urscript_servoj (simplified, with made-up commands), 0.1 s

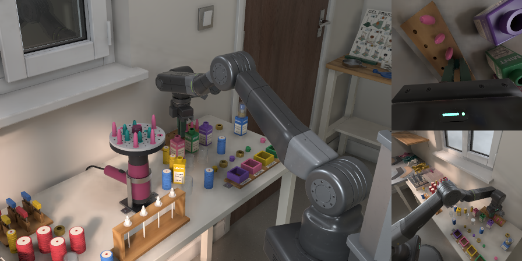R joints -22 73 31 0 75 -78, 767 215 32, 0 0 -100, -98 -18 0, 11. Torso joints 424. Base. Camera -715 583 831, 85 -24 -46, -26 -96 2
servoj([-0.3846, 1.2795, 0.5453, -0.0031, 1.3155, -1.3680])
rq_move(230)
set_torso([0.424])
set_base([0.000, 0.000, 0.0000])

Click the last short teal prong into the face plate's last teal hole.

servoj([-0.3859, 1.2577, 0.5436, -0.0032, 1.3391, -1.3668])
rq_move(255)
set_base([0.000, 0.000, -0.0003])
